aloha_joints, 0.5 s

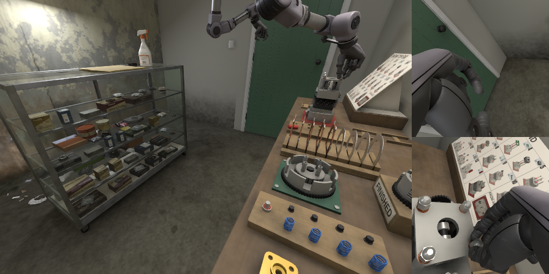R joints -16 27 100 23 -47 5, 395 -411 1034, -1 0 -100, 100 1 -1, 6, tips 15 35 124, 21 57 125, 5 55 124, -12 41 58, -27 39 53. L joints -5 14 126 10 -83 8, 430 315 1196, 0 0 -100, -100 0 0, 13, tips 15 -27 109, 23 -66 110, 5 -43 74, -11 -40 66, -27 -37 59. Torso joints 772. Base. Camera -475 -995 1143, 30 84 -46, 94 -33 1
[-0.094, 0.245, 2.200, 0.181, -1.450, 0.148, 0.14, 0.015, -0.027, 0.109, 0.023, -0.066, 0.110, 0.005, -0.043, 0.074, -0.011, -0.040, 0.066, -0.027, -0.037, 0.059, -0.284, 0.465, 1.754, 0.395, -0.814, 0.094, 0.06, 0.015, 0.035, 0.124, 0.021, 0.057, 0.125, 0.005, 0.055, 0.124, -0.012, 0.041, 0.058, -0.027, 0.039, 0.053, 0.772, 0.000, 0.000, 0.000]

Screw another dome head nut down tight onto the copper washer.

[-0.094, 0.244, 2.200, 0.181, -1.450, 0.148, 0.14, 0.015, -0.027, 0.108, 0.023, -0.066, 0.110, 0.005, -0.043, 0.074, -0.012, -0.040, 0.065, -0.027, -0.038, 0.059, -0.119, 0.136, 1.593, -0.478, -1.227, 1.259, 0.00, 0.017, 0.053, 0.117, 0.020, 0.044, 0.121, 0.005, 0.049, 0.121, -0.012, 0.042, 0.056, -0.027, 0.040, 0.051, 0.772, 0.000, 0.000, 0.000]
